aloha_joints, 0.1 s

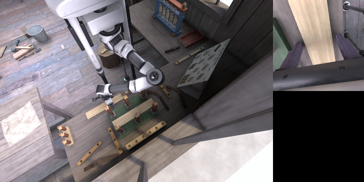R joints -18 89 119 139 113 73 -35, 422 -214 18, 0 0 -100, -100 0 0, 74. Torso joints 666. Base. Camera 867 -170 956, -40 18 -90, 52 85 -6
[-0.314, 1.547, 2.071, 2.428, 1.970, 1.271, -0.614, 0.67, 0.666, 0.000, 0.000, 0.000]

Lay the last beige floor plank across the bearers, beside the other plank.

[-0.314, 1.547, 2.072, 2.428, 1.971, 1.271, -0.614, 0.31, 0.666, 0.000, 0.000, 0.000]
